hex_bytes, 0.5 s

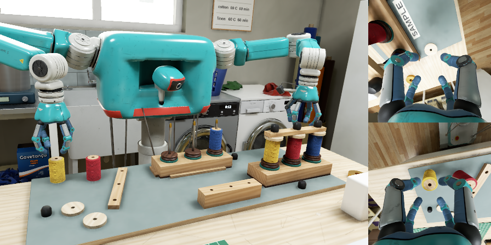R -334 308 752, 0 100 0, 86 0 -52, 50, tips 0 -32 123, 32 0 123, 0 32 123, -32 0 123. L 416 267 985, -1 100 1, -69 -1 72, 60, tips 0 37 123, 37 0 123, 0 -36 123, -37 0 123. Base. Camera 422, 1 28 96, 100 -5 0

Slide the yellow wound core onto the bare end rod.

7EF8169DA8008008009AD800800800800800800800800800800800800800800800800800800867800800800800800800800800800800800800800800800
